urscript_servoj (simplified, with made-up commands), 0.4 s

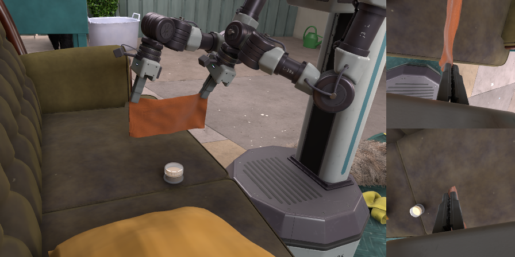R joints 21 -4 -10 89 -13 -90 23, 584 -98 560, 33 6 -94, 1 -100 -6, 3. L joints 6 0 -45 112 -32 -90 78, 365 -99 560, 35 -27 -90, -5 -96 27, 3. Torso joints 514. Camera 781 780 926, -37 -82 -44, -92 38 7
right: servoj([0.3681, -0.0644, -0.1744, 1.5533, -0.2248, -1.5780, 0.4089])
right: rq_move(248)
left: servoj([0.0969, -0.0038, -0.7917, 1.9541, -0.5561, -1.5748, 1.3633])
left: rq_move(248)
set_torso([0.514])

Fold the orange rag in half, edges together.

right: servoj([0.3674, -0.0644, -0.1742, 1.5545, -0.2248, -1.5781, 0.4089])
right: rq_move(241)
left: servoj([-0.0348, -0.0338, -0.5757, 2.0520, -0.5768, -1.5893, 1.1411])
left: rq_move(241)
